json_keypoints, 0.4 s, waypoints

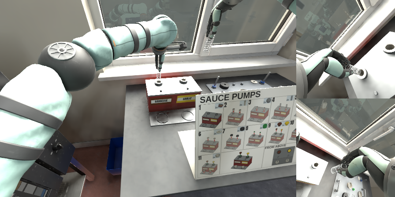R 693 -173 372, 0 1 -100, 100 -9 0, 14, tips 12 24 104, 20 49 105, 5 52 105. L 706 13 225, 0 -1 -100, -98 -21 0, 14, tips 13 -25 105, 20 -52 106, 5 -53 105. Base. Head 6 30. Camera 193 9 486, 74 9 -67, 10 -99 -2
{"right": {"points": [692.6, -174.6, 492.2, 675.7, -171.7, 372.2, 709.5, -174.6, 372.2], "thumb": [12.2, 24.3, 104.2], "index": [19.9, 49.3, 104.8], "middle": [4.8, 52.3, 105.5]}, "left": {"points": [706.5, 13.8, 344.9, 689.6, 9.5, 225.0, 723.2, 16.5, 224.9], "thumb": [12.7, -25.2, 104.7], "index": [19.9, -51.9, 105.6], "middle": [4.9, -52.5, 105.4]}, "base": [0.0, 0.0, 0.000], "head": [0.104, 0.525]}

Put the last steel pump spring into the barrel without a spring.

{"right": {"points": [692.7, -174.5, 491.7, 682.7, -172.2, 371.7, 702.6, -173.9, 371.7], "thumb": [13.0, 38.3, 100.2], "index": [18.4, 45.2, 103.0], "middle": [4.6, 44.1, 101.9]}, "left": {"points": [703.9, 12.6, 322.6, 694.8, 9.9, 202.6, 714.6, 14.0, 202.7], "thumb": [15.2, -41.1, 99.7], "index": [18.0, -42.7, 102.6], "middle": [5.5, -46.8, 103.0]}}
